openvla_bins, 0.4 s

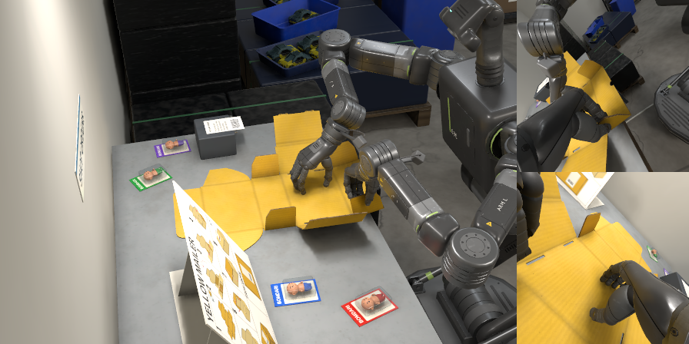R 154 38 1782, 4 82 58, -93 25 -28, 55, tips 15 12 125, 21 83 126, 4 83 125, -12 83 121, -27 85 109. L 275 66 1657, 3 82 58, 17 57 -81, 0, tips 15 -37 125, 21 -50 125, 4 -51 124, -12 -50 122, -27 -49 109. Base. Camera 1085, -5 -81 -58

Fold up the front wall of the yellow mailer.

128 128 128 128 128 128 157 128 128 128 128 128 128 128 128 128 128 128 128 128 128 128 112 126 123 138 162 80 0 128 128 128 128 128 128 128 128 128 128 128 128 128 128 128 128 128 128
